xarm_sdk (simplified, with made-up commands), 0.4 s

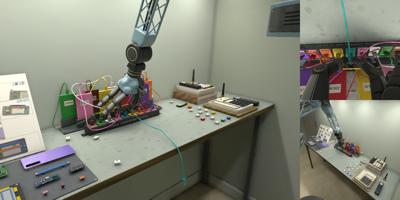R 582 614 895, 26 22 -94, -51 86 6, 11, tips 0 -18 173, 30 124 157, 0 16 177, -30 124 158. Base. Camera -398 589 1231, 95 -9 -29, -9 -100 0
arm.set_servo_cartesian([581.5, 614.0, 895.2, 176.4, 19.8, -150.7])
arm.set_gripper_position(59)
arm.move_thumb(0.0, -17.5, 173.2)
arm.move_index(30.3, 124.5, 156.6)
arm.move_middle(0.0, 16.3, 177.4)
arm.move_ring(-30.3, 123.8, 157.8)
base.move(0.0, 0.0, 0.0)

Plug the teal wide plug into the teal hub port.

arm.set_servo_cartesian([581.7, 614.3, 895.1, 176.4, 19.8, -150.7])
arm.set_gripper_position(64)
arm.move_thumb(0.0, -17.1, 175.7)
arm.move_index(30.3, 124.5, 156.5)
arm.move_middle(0.0, 18.3, 178.4)
arm.move_ring(-30.3, 126.7, 155.0)
